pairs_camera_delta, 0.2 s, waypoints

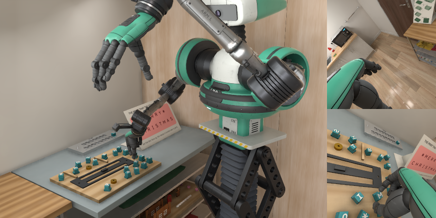R -137 200 1536, 3 96 29, -39 -26 88, 14, tips 15 26 124, 15 67 125, 6 44 74, -10 40 66, -21 39 60. L -83 -63 735, 3 95 30, 84 -19 51, 96, tips 15 12 123, 21 -106 124, 4 -106 125, -13 -107 122, -28 -104 102. Base. Camera 728, -3 -96 -29

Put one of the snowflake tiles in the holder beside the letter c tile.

R: position x=+15 y=+12 z=-20 rotation rx=-0.5 ry=+2.1 rz=+0.1 thumb thumb_x=+1 thumb_y=+0 thumb_z=+0 index index_x=+0 index_y=+0 index_z=+0 middle middle_x=+0 middle_y=+0 middle_z=+0 ring ring_x=+0 ring_y=+0 ring_z=+0 little little_x=+0 little_y=+0 little_z=+0 | L: position x=+0 y=+0 z=+0 | base forward=+0 left=+0 turn_left=+0.0
